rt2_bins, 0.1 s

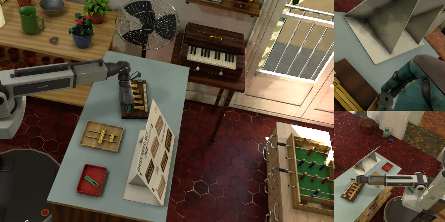R 673 108 71, 2 0 -100, 19 -98 0, 20, tips 15 29 122, 24 64 123, 6 64 122, -8 28 64, -17 31 56. Base. Camera 529 -1177 1584, 17 63 -75, 98 -10 14

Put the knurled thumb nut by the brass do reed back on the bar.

0 128 128 128 128 128 109 240 128 128 128 128 128 128 128 128 128 128 128 128 128 128 128 128 128 128
